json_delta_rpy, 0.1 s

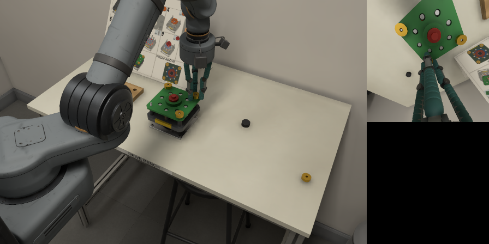R 604 -81 107, 0 0 -100, -12 99 0, 24. Base. Camera -147 -461 781, 63 36 -69, 49 -87 0

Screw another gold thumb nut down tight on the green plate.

{"arm": {"rotation": {"roll": 0.0, "pitch": 0.0, "yaw": -0.1}, "grip": 0.26}}
